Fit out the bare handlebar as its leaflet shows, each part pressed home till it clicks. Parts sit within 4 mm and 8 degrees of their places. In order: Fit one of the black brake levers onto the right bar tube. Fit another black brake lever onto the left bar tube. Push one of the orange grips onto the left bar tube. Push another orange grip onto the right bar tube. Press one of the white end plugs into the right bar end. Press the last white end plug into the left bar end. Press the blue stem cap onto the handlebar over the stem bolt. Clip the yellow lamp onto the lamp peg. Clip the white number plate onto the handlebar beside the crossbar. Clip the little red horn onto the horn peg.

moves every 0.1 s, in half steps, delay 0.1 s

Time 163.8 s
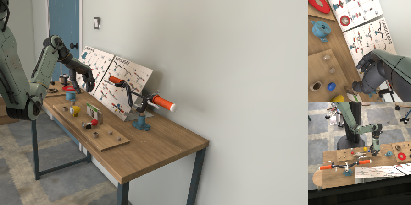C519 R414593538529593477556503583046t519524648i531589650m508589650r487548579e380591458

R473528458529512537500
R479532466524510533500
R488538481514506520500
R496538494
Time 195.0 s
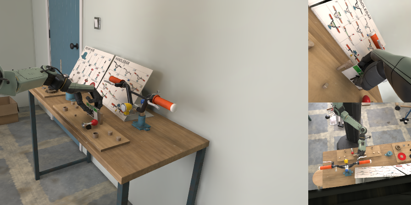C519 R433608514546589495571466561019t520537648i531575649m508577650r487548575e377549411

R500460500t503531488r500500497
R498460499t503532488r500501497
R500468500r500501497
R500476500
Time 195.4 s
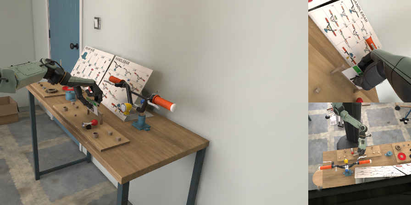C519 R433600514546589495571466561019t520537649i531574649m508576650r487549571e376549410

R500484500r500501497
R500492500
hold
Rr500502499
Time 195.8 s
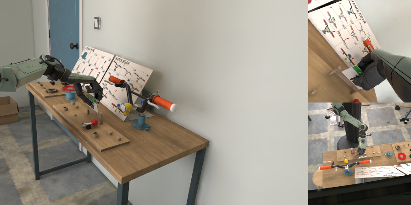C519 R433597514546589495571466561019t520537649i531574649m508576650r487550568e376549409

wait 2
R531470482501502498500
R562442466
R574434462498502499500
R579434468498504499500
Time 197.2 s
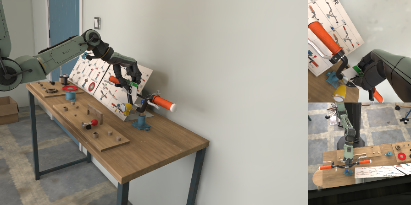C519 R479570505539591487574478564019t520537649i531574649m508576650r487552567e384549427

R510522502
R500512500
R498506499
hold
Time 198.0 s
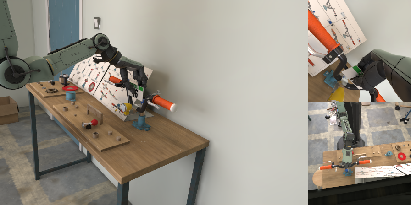C519 R484575506537592486574480564019t520537649i531574649m508576650r487552567e387548429

R500508500500498500500
R500510500t501532488m499484493
R500512500
R499512502
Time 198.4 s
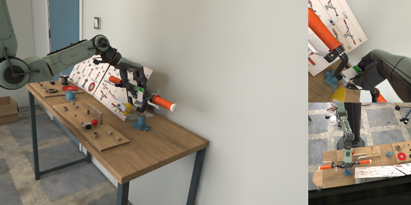C519 R484576506538592486573480565019t520537649i531574649m508576650r487552567e387548429

R500510500
R500510500
R500510500
R498510499
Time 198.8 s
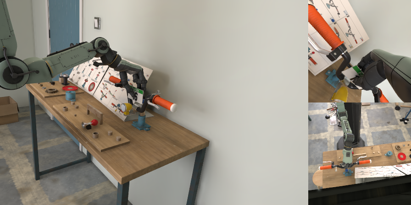C519 R484579506537592486574480565019t519537649i531574649m508576650r487552567e386548429

R498510499
R500510500
R500510500
R500512500
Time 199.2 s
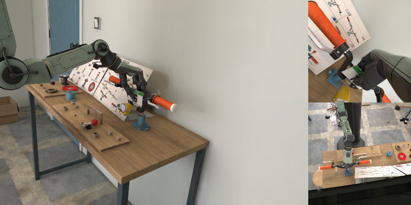C519 R484581506538592486573480565019t519537649i531574649m508576650r487552567e386548428

R500516500
R501520498
R501524498
R501528498
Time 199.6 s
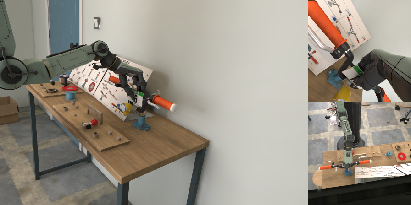C519 R484581506538591487573479565019t519537648i530574649m508576649r487552567e386548428

R501530498t504532488
R504502501500500500500
R502502501499500502500
hold
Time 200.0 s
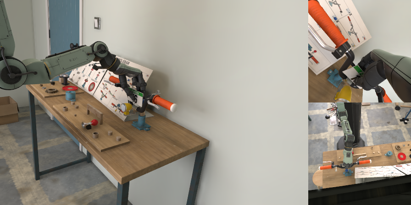C519 R484582506538591486574479564018t518538648i531575650m508577650r487552567e386548428

R502504501
hold
hold
hold
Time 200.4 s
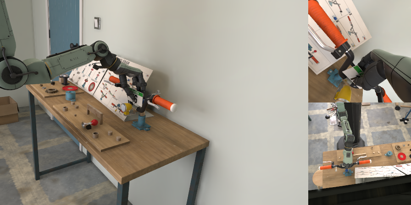C519 R484582506538592486574480565018t518538648i531575650m508576650r487552567e386548428

R503498499
R503492499
hold
R500492500
hold
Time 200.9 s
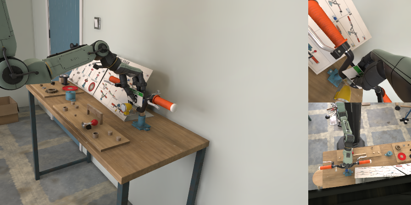C519 R484582506537592486574480565019t519538648i531575650m508576650r487552567e386548428

hold
R500494500t501516495i499493498m500492497
R500496500t500501500i500501500m500499500
R500498500t500499500m500501500
R500500500i500501500
Ri500501500m500501500
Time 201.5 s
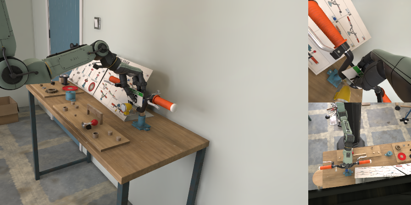C519 R484581506538592486574479565023t519535649i531576650m508578650r487552567e386548428

R500502500499500502500t500500499i500501500m500501500
Rt500496500i500505500m500505500r500500501
Rt500493500i500506500m500506500r500498505
Ri500505500m500504500r500499506
Rr500499506
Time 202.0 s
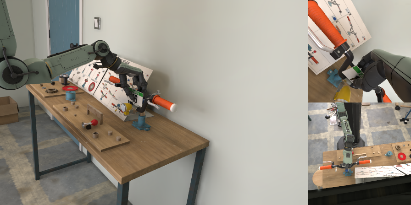C519 R484582506537592486574480565031t519531649i531581650m508582650r487551569e386548429

R499482497t501500500r500499506
R497442497500502500500r500498505
R489424496504512500500r500498504
R476442491515528499500
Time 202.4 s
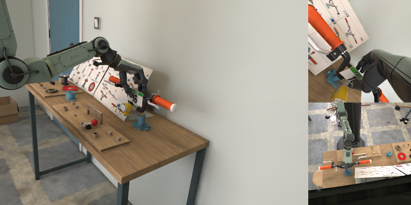C519 R484576506537592486574480564036t519528649i531583650m508584650r487549577e387548429

R463470484521540502500
R456486481521546502500r500500501
R452496480520548503500
R450508479521548508500
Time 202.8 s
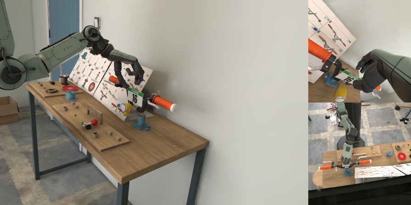C519 R477567504534593489586474543035t519529649i531583650m508584650r487548579e384549428

R447518478521546508500
R443528476521546508500
R441536475520548510500
R440544473517548511500
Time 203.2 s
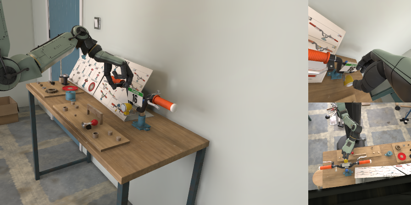C519 R464571498526596495597474501035t520529649i531583650m508584650r487548580e381549424

R440548473518548509500
R441552475518548509500
R442556473517548511500
R442556473517548511500
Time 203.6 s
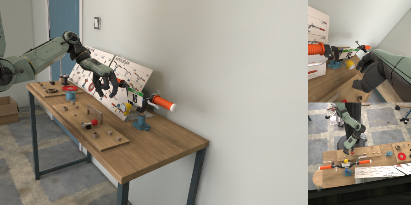C519 R451581493519598502591483463035t520529649i531583650m508584650r487548580e379549421

R442558473517548511500
R443558474517548511500
R454558480514538509500
R476554489506520507500
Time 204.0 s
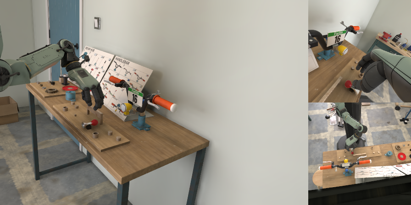C519 R438593488515598510572496431035t520529649i531583650m508584650r487548580e378549419

R491544495500508504500
R498526499
R499512502
R500504500502500501500
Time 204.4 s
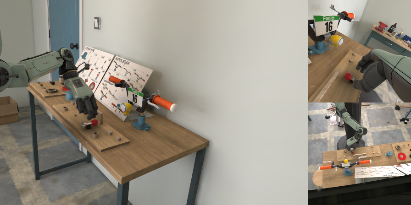C519 R434603486513598511565500424035t520529649i531583650m508584650r487548580e377549419

hold
R501500498500500500500
R500500500
R499508502t500503500i500498500m500497500
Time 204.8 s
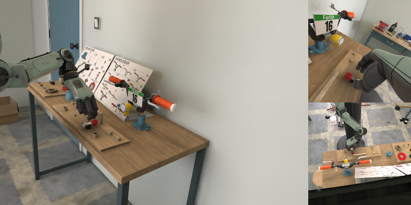C519 R434603486513598512565501424035t520529649i531583650m508584650r487548580e377549418

R500528500t500507499i499497500m500496499r500500499
R500542500t500501500i500499500m500499500r500500499
R500546500t500503499i500498499m500497499
R500540500t500498500i500499500m500500501r500500501
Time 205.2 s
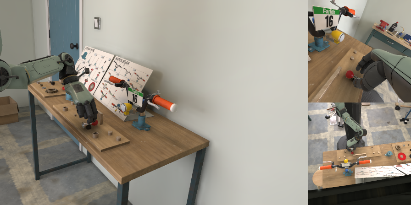C519 R434609486513598512565500424029t520533648i531581650m508581650r487548579e377549419

R500532500i500500501m500500501r500500501
R500520500t500498501i500501501m500501500
R500510500
R500504500
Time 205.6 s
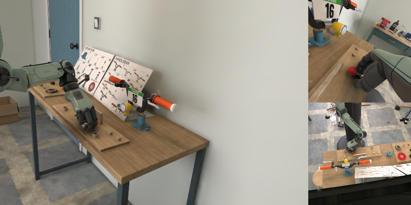C519 R434616487513598512565500424030t519531648i531581650m508581650r487548580e378549419

hold
R500502500
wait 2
R500486500
R500468500
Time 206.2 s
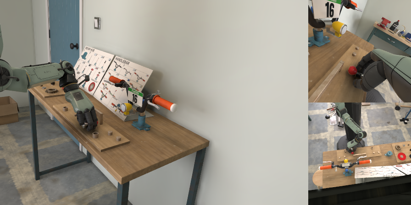C519 R435616487513598512565500424030t519531649i531581650m508580649r487548580e378549419

R500460500
R501462498
R500470500
R500478500
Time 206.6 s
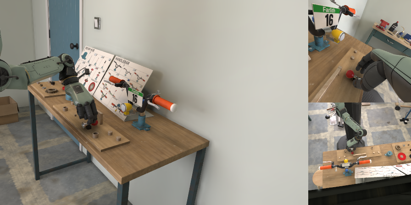C519 R434608486513598512565500424031t520531649i531581650m508581650r487548580e377549418

R500488500
R500494500
hold
hold
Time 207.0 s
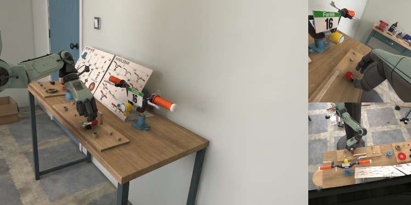C519 R434605486513598512565500424031t520531649i531581650m508581650r487548580e377549418

hold
R500518500498498499500
R500534500
R501538498
R500536500
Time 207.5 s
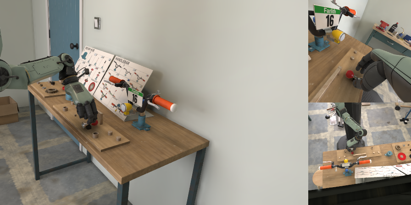C519 R434609486513599511566499425031t520531649i531581650m508581650r487548580e378549419

R500530500
R500522500
R500512500
R500506500
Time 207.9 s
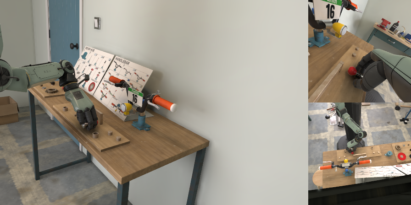C519 R435615486513598511566499425031t520531649i531581650m508581650r487548580e378549419

hold
hold
R500486500
R500468500m500500501
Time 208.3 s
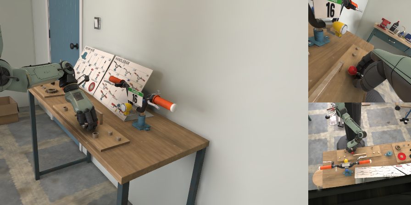C519 R435616486514598511566499425030t520531649i531581650m508581649r487548580e378549419

R500460500
R501462498
R501470498
R500480500
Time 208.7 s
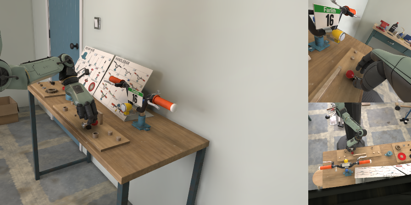C519 R435608486513598511566500425031t520531649i531581650m508581650r487548580e377549418

R499488502
R499494502
R500498500
hold
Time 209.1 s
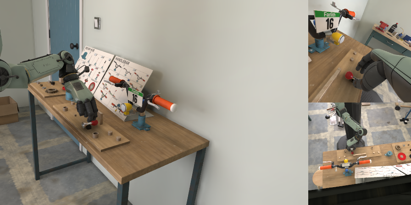C519 R435605486513598511566499425031t520531649i531581650m508581650r487548580e377549418

hold
R500494500
R501490498502500501500
R499490497
R498492499
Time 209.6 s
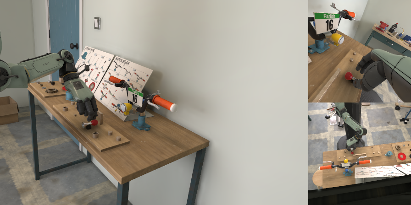C519 R435604486513598512566500425031t520531649i531581650m508581650r487548580e377549418

hold
hold
R500500500
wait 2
R500520500
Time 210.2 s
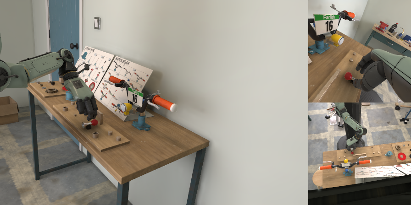C519 R434603486513598512566500425031t520531649i531581650m508581650r487548580e377549418

R501540503
R501546503
R502542501
R500534500
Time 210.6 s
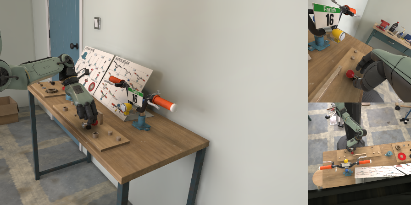C519 R434610486513598512566500425031t520531649i531581650m508581650r487548580e377549418

R498524499
R498514499
R500508500
hold
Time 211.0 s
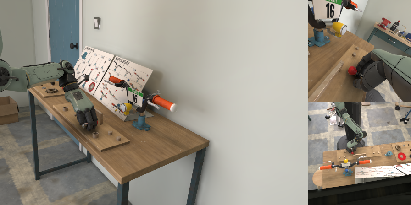C519 R434616486513598512566500425031t520531649i531581650m508581650r487548580e378549419

hold
R500486500
R500468500m500501500
R500462500
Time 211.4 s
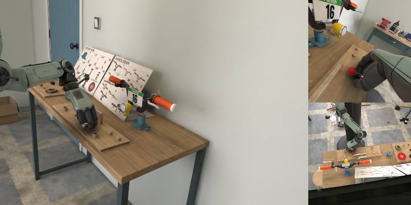C519 R434614487513598512566500425031t520531649i531581650m508581650r487548580e378549419

R500462500
R500470500
R500478500
R500488500
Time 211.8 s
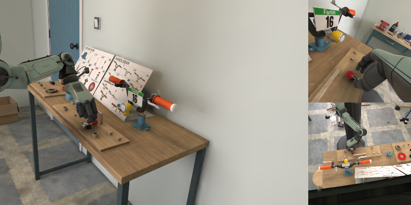C519 R434606486513598512566500425031t520531649i531581650m508581650r487548580e377549418

R500494500
hold
hold
hold
R500516500500498500500
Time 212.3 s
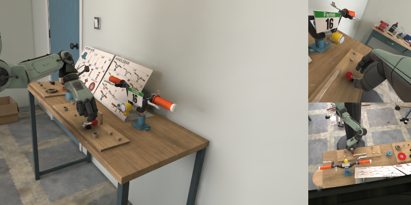C519 R434605486513598512566500425031t520531649i531581650m508581650r487548580e377549418

R501534498502498501500
R501540498
R500536500
R500530500
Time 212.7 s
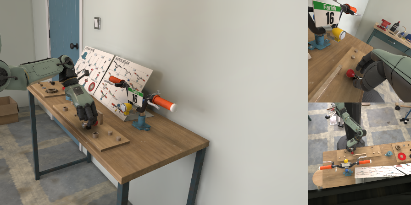C519 R434611486513598513566501425031t520531649i531581650m508581650r487548580e377549418

R500522500
R500512500
R500504500
Rm500499500
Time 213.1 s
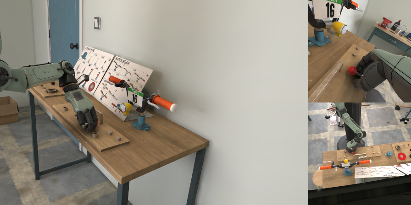C519 R435616486513598513566501425031t520531649i531581650m508581650r487548580e377549418

hold
hold
R500486500
R500470500
R500462500
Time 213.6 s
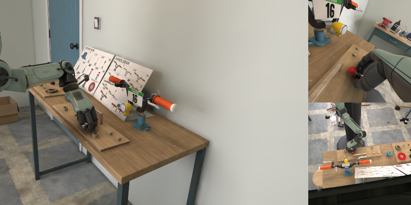C519 R435615486513598513566501425030t520531649i531581650m508580650r487548580e377549418

R500462500
R500470500
R500478500
R500486500
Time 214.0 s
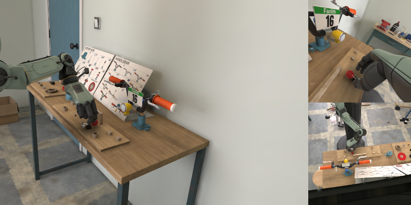C519 R434607486513598513566501425030t520531649i531581650m508580650r487548580e377549417

hold
R502498501
hold
R500500500
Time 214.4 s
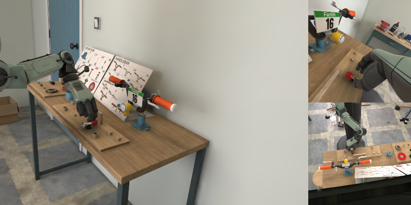C519 R435605486513598513566501425030t520531649i531581650m508580650r487548580e377549417

hold
hold
R499494497
R499490497
R500490500
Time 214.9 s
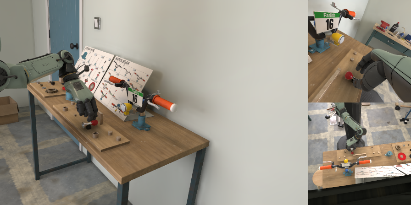C519 R434604486513598513566501425030t520531649i531581650m508580650r487548580e377549417

R500494500
R500496500
hold
hold
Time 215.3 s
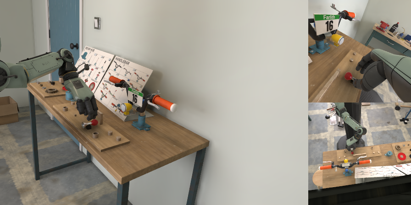C519 R434603486513598513566501425030t520531649i531581650m508580650r487548580e377549417

R500520500498502499500
R499540502
R499546502500502500500
R499544502
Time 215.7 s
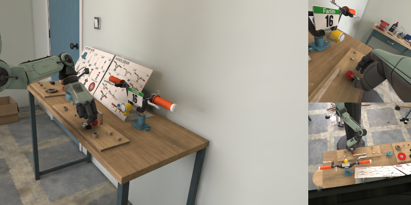C519 R434609486513598512566500424030t520531649i531581650m508580650r487548580e377549418

R500534500
R501524498
R501514498
R500508500
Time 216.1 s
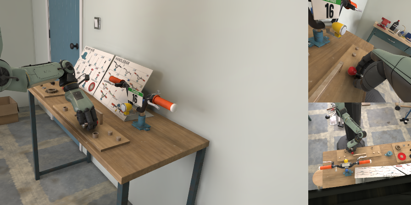C519 R435616486513598512565500424030t520531649i531581650m508580650r487548580e378549419

hold
Rm500501501
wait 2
R498486499
R498468499
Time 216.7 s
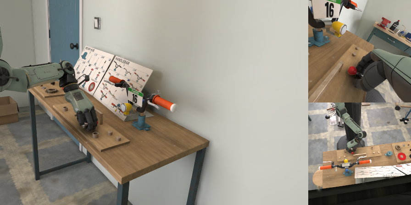C519 R434616486513598512565500424031t520531649i531581650m508581650r487548580e378549419

R500460500
R500462500
R500470500
R500480500
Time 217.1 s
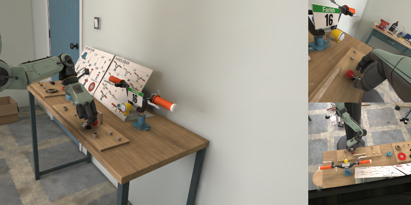C519 R434608486513598512565501424031t520531649i531581650m508581650r487548580e377549418

R502488501
R502494501
R500498500
hold
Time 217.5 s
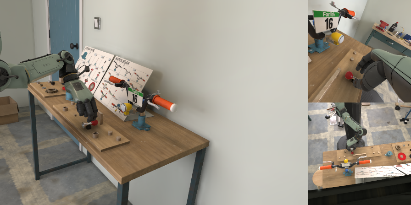C519 R434605486513598512565501424031t520531649i531581650m508581650r487548580e377549418

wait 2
R500516500
R500532500500498500500
R500538500
R500538500
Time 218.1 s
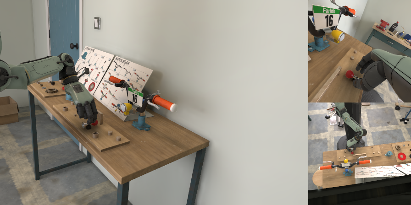C519 R434609486513598512566500425031t520531649i531581650m508581650r487548580e377549418

R500530500
R500520500
R500512500
R500506500
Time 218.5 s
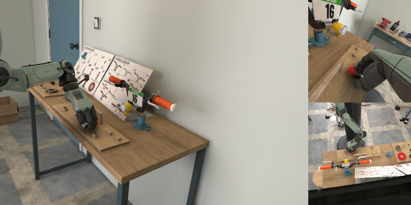C519 R434616486513598512566500425031t520531649i531581650m508581650r487548580e377549419

hold
hold
R498486499
R498470499
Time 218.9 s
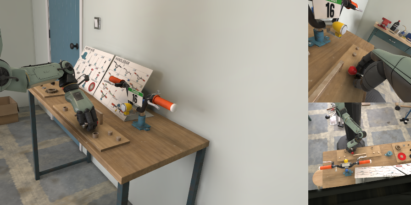C519 R435616486513598512566500425031t520531649i531581650m508581650r487548580e378549419

R500462500
R500462500
R500468500
R500478500
